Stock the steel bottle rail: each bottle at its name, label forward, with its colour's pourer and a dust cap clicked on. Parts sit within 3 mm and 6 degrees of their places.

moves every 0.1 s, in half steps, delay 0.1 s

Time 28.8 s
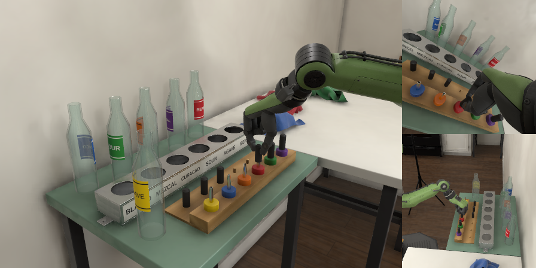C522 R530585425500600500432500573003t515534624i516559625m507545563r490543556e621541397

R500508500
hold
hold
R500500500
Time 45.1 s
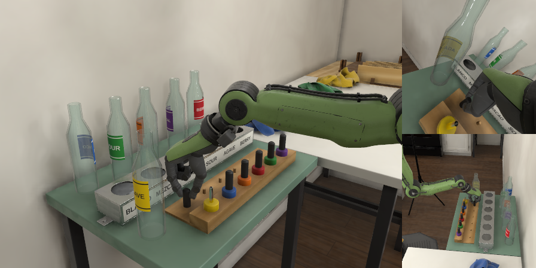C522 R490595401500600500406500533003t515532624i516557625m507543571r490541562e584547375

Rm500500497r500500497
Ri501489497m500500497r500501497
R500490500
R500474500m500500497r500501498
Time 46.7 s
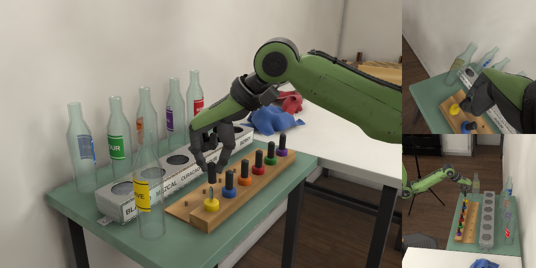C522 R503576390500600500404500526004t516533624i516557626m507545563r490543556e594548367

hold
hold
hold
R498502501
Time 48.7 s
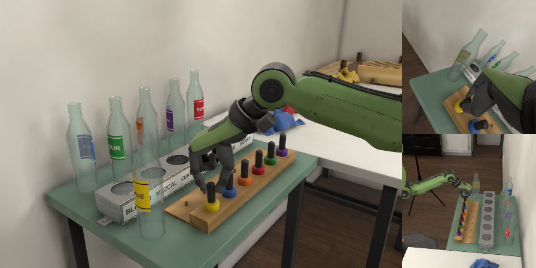C522 R502585390500600500404500526007t516530624i516560626m507545563r490543556e595549367

R500468500t499492500i499510500m500497504r500499505
R500470500t499495500m500499507r500498506
R500482500m500500504r500499506
R499494498m499501506r500499505
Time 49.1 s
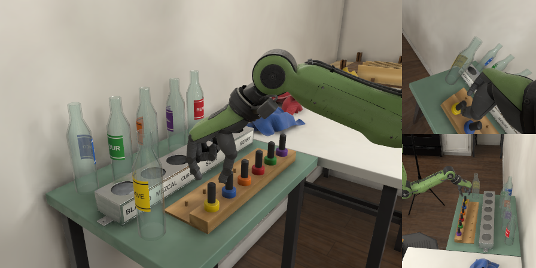C522 R502579390500600500404500526019t515523624i515570626m507543569r490541562e594549367

hold
R500500500m500500503
Rm500500502
hold
Rt500499500i500502500m500500502
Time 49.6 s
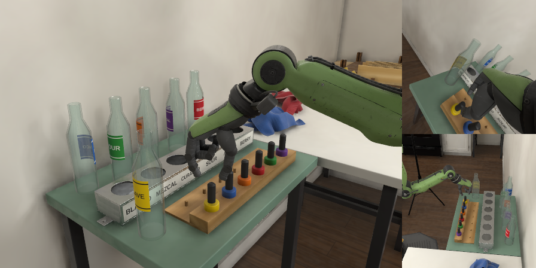C522 R502578390500600500404500526020t515522624i515571626m506543574r490540566e594548367

Rt500492502i501510502m499501512r500499505
Rt500480502i501520501m499510532r499502527
Rt500473500i502527499m498538546r498529551
Rt500475497i504522497m499559536r498557548
Rm499550516r499556525
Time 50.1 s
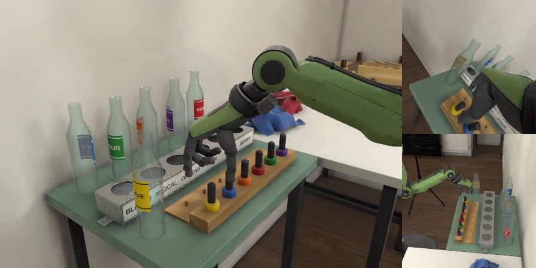C522 R502578390500600500404500526069t515498626i517597626m505566618r488554610e594548367

Ri503505499r499538503
Rm500509499r500517498
hold
R500494500t500508501i501492501m500492500r500492499
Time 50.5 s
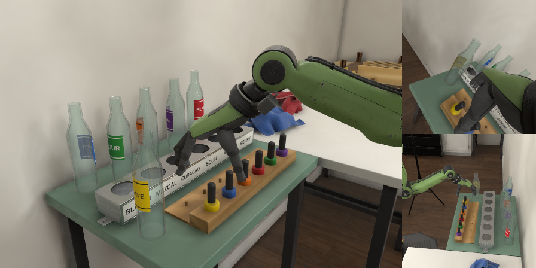C522 R502578390500600500404500526096t515488623i521605625m504605625r488605622e594548367

R500484500t500516501i500488501m500488500r500489500
R499462498t500514501m500488500r500489500
R497438499500498500500t500512500i500494498m500488500r500489500
R488416496498498501500t500506500i500493499m500488500r500489500
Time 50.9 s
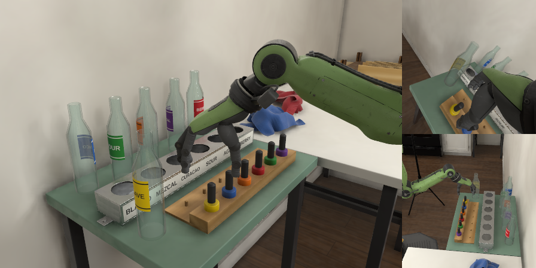C522 R502573390500600500404500526074t515503625i521592626m504593625r488593622e591548368

R473398491496500500500t500505500i500490500m500494500r500491500
R458394486491500501500t500504500i500495500m500495500
R443404481489500502500t500504500i500496500
R430430478489498502500t500502500i500499500m500498500
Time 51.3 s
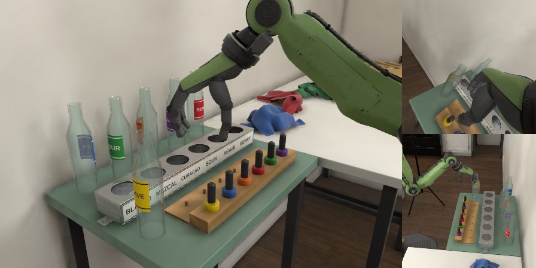C522 R495552388499600496403500526058t515510624i521583626m504583626r488583622e574544369

R419456473489496502500t501510499i500494499m500497499
R421480472490496504500t500503500i500498500m500499500
R432498474492496503500t500499500i500501500
R453510482495498503500m500501500
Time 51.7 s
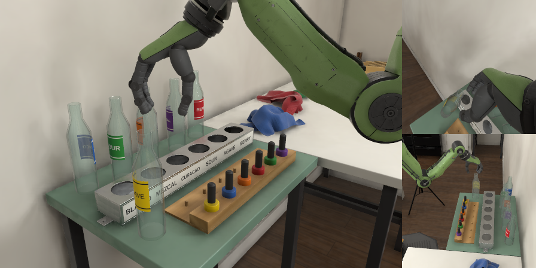C522 R479544382498599488403500523049t515516624i521579625m504581625r488582622e560538367

R476518492
R492518498
hold
hold
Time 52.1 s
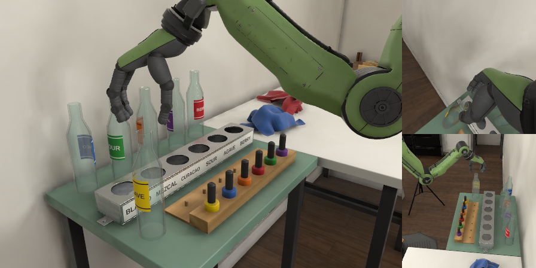C522 R474547381497599487403500523054t515513624i521581625m504581625r488582622e559538366

hold
hold
hold
R502510499t500509500i500492500m500492500r500492500
R500522500t500512500i500488500m500488500r500488500
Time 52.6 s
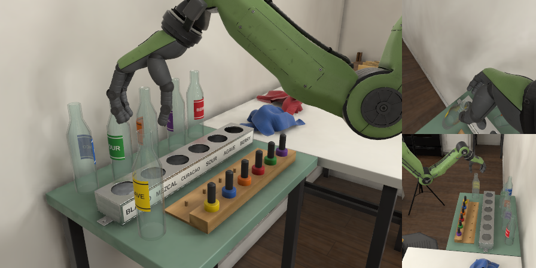C522 R474548381497599487403500523050t515515624i521580625m504579625r488580622e560538366

R500532500499502498500t500512500i500488500m500488500r500488500
R500534500t500510500i500488500m500488500r500487499
R500532500t500510500i500488500m500488500r500487500
R500526500t500510500i500495500m500495500r500494500
